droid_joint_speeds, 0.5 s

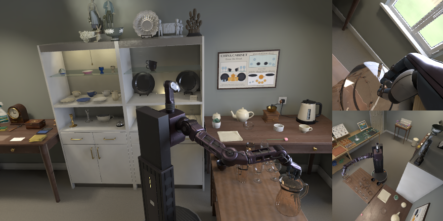R joints -9 71 33 60 61 -61 -4, 348 -703 931, -1 -5 -100, 80 -60 2, 9, tips 13 26 105, 18 46 106, 4 49 106, -10 42 102, -23 44 92. Torso joints 660. Base. Camera -885 -1112 1790, 59 73 -35, 76 -65 -6

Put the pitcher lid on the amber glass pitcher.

[0.07, -0.05, -0.13, -0.05, -0.01, 0.10, -0.01, 1.00, 0.000, 0.000, 0.000, 0.000, 0.000, 0.000, 0.000, 0.000, 0.000, 0.000, 0.000, 0.000, 0.000, 0.000, 0.000, 0.000, 0.000, 0.000, 0.000]
